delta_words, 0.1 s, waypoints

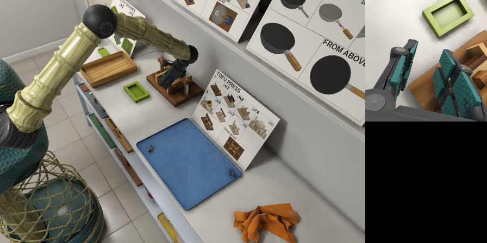R -96 1018 1225, -53 84 14, 23 -2 97, 36. Base. Camera 1187, 0 73 68, 100 1 0

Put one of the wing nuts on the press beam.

R left 10 down 10 near 48 tipnear 1 ccw 12 tipright 5 close 4 B500500500
